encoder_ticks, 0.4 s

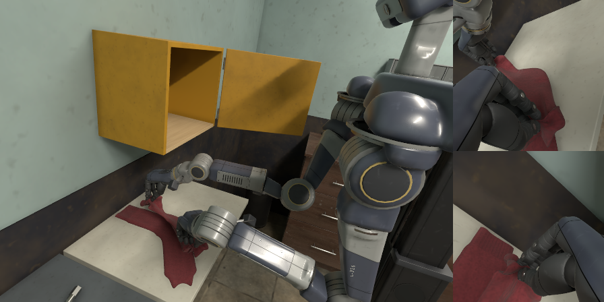R joints -55 43 56 62 -43 -36 10, 650 12 907, 30 1 -95, 95 3 30, 0, tips 14 39 124, 22 51 126, 5 52 126, -12 47 121, -27 49 109. L joints 3 -4 4 110 39 -75 -53, 417 119 907, 14 -16 -98, -67 71 -21, 0, tips 14 -35 123, 22 -47 125, 4 -46 125, -12 -47 122, -28 -49 109. Torso joints 661. Base. Camera 199 642 1428, 28 -88 -38, -93 -35 14
1424,2541,2684,2753,1557,1640,2167,0,14,39,124,22,51,126,5,52,126,-12,47,121,-27,49,109,2086,2004,2092,3298,2497,1190,1445,0,14,-35,123,22,-47,125,4,-46,125,-12,-47,122,-28,-49,109,661,0,0,2048

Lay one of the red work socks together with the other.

1537,2664,2660,2495,1428,1602,2265,0,22,84,96,18,24,111,5,36,118,-12,48,122,-27,49,109,2098,2073,2107,3201,2430,1143,1418,0,21,-75,100,18,-24,111,5,-35,118,-12,-48,122,-28,-49,109,661,0,0,2048
